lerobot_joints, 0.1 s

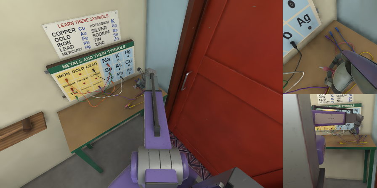R joints 45 81 139 25 -69 39, 595 -369 85, 32 70 -63, 28 -71 -64, 0, tips 18 36 104, 19 58 104, 7 33 72, -8 29 66, -17 31 58. Torso joints 656. Base. Camera 13 115 855, 48 -46 -74, -69 -72 0
{"j1.pos": 44.6, "j2.pos": 80.8, "j3.pos": 139.0, "j4.pos": 25.0, "j5.pos": -69.4, "j6.pos": 38.8, "grip.pos": 0, "thumb_x.pos": 17.6, "thumb_y.pos": 36.3, "thumb_z.pos": 104.4, "index_x.pos": 18.9, "index_y.pos": 57.8, "index_z.pos": 103.8, "middle_x.pos": 6.8, "middle_y.pos": 32.6, "middle_z.pos": 72.5, "ring_x.pos": -8.0, "ring_y.pos": 29.3, "ring_z.pos": 65.6, "little_x.pos": -17.1, "little_y.pos": 31.0, "little_z.pos": 58.0, "t1.pos": 656.5, "forward.pos": 0.0, "left.pos": 0.0, "turn_left.pos": 0.0}

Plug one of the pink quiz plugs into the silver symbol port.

{"j1.pos": 44.8, "j2.pos": 81.4, "j3.pos": 145.9, "j4.pos": 23.4, "j5.pos": -70.7, "j6.pos": 46.2, "grip.pos": 0, "thumb_x.pos": 17.5, "thumb_y.pos": 39.6, "thumb_z.pos": 102.1, "index_x.pos": 19.4, "index_y.pos": 53.1, "index_z.pos": 101.6, "middle_x.pos": 6.8, "middle_y.pos": 32.8, "middle_z.pos": 72.1, "ring_x.pos": -8.6, "ring_y.pos": 29.6, "ring_z.pos": 63.7, "little_x.pos": -16.3, "little_y.pos": 31.1, "little_z.pos": 59.3, "t1.pos": 656.5, "forward.pos": 0.1, "left.pos": 0.0, "turn_left.pos": 0.0}
